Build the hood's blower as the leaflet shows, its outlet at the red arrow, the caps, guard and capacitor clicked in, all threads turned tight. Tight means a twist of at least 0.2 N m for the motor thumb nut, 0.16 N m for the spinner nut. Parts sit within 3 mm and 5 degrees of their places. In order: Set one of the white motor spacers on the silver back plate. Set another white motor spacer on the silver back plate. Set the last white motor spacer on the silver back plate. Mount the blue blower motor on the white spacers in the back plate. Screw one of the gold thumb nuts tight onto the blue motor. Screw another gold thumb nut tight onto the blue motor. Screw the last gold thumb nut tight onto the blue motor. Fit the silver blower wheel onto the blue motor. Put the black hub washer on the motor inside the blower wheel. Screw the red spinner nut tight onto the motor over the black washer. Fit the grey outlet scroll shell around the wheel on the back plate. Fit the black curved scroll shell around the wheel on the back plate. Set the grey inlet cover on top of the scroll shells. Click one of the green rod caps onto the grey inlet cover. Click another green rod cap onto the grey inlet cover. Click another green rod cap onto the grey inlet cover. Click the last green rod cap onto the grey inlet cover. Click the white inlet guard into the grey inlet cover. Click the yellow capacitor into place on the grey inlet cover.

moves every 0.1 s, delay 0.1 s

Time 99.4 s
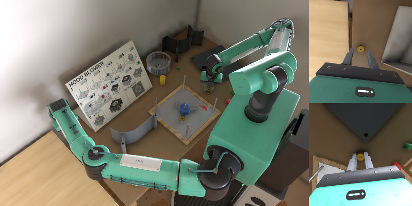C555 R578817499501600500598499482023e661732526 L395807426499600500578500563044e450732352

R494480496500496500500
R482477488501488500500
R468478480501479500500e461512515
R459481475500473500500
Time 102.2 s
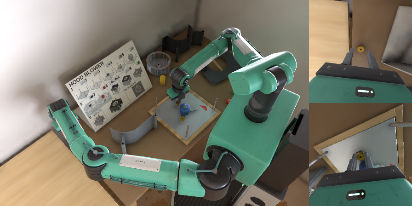C555 R531811473500600501589499545023e602751531 L395807426499600500578500563044e450732352

R500501499500551500500
R500501499500551500500
R500501499500551500500e502508498
R500501499500551500500
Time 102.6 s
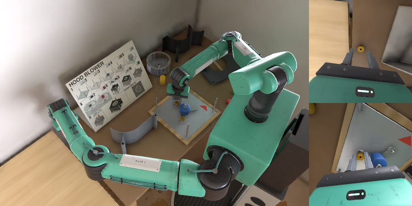C555 R531811473501600501592500462023e603756530 L395807426499600500578500563044e450732352

R500501499500551500500
R500501499500551500500
R500500499500551500500
R500500499500551500500
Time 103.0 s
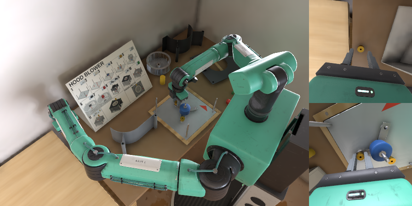C555 R531811473501600501540500408023e604760528 L395807426499600500578500563044e450732352

R500500500500551500500
R500500500500551500500
R500500500500551500500
R500500500500551500500
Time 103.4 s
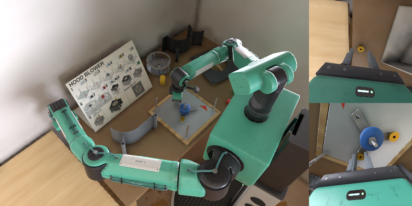C555 R531811473501600500465501406023e606766526 L395807426499600500578500563044e450732352

R500500500500551500500e501510495
R500500500500551500500
R500500500500551500500
R500500500500551500500
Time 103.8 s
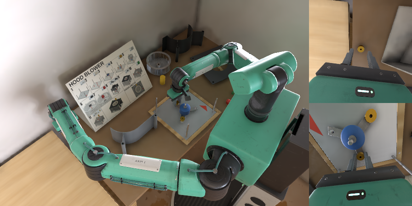C555 R531811473501600500415501448023e606769524 L395807426499600500578500563044e450732352

R500500500500551500500
R500500500500551500500
R500500500500551500500
R500500500500548500500
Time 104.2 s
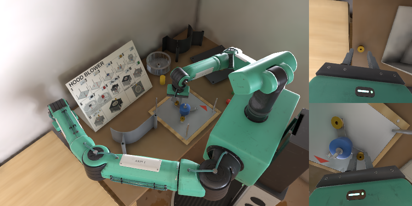C555 R531812473500600500402500521023e607775521 L395807426499600500578500563044e450732352

R500500500500530500500
R500500500500511500500e499501500
hold
hold
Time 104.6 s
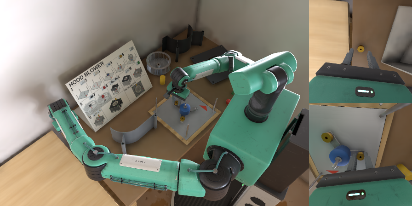C555 R531812473500600501416500555023e608779519 L395807426499600500578500563044e450732352

R500500500500500500510
hold
hold
hold
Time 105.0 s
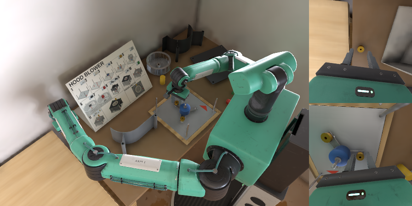C555 R530812473500600501416500555033e607779519 L395807426499600500578500563044e450732352

R501499499500496500500
R501499500500478500500
R501499500500458500500
R501499499500448500500
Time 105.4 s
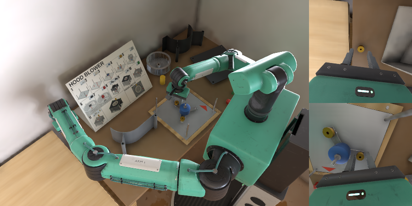C555 R530812473501600500403500525033e607776521 L395807426499600500578500563044e450732352

R501499499500447500500
R501499500500447501500
R501499500500447500500
R501499499500447500500
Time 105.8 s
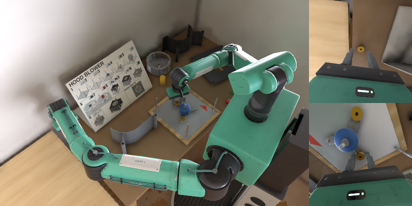C555 R531812473500600501410501456033e607771523 L395807426499600500578500563044e450732352

R500499499500447500500
R501499499500447500500
R501499499500447500500
R501499500500447501500
